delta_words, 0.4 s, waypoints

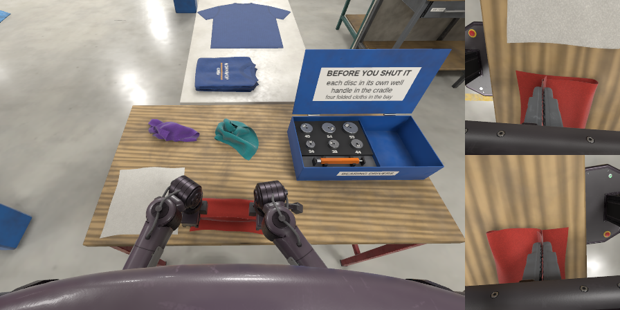R 94 716 218, 0 100 0, -5 0 -100, 2. L -121 717 228, 0 100 0, 5 0 100, 2. Base. Head 0 56. Camera 749, 0 83 56, 100 0 0

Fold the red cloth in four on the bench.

R down 10 near 5 open 2 L down 10 near 5 tipaway 0 open 1 B500500500
